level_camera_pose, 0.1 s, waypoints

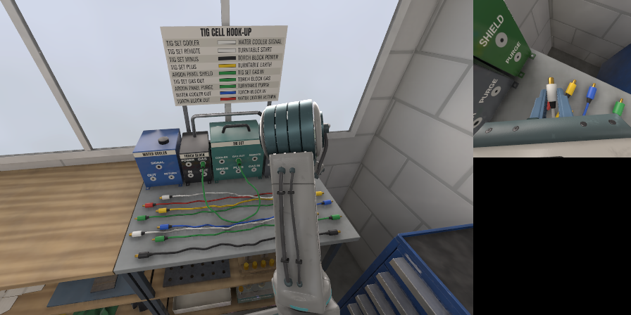R 314 562 624, 39 86 32, 64 0 -77, 17. Base. Head -11 37. Camera 654, 0 60 80, 100 0 0
R579640406539586532564500423017 B500500500 E500500

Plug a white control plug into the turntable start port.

R573637403527587542585499447000 E503502
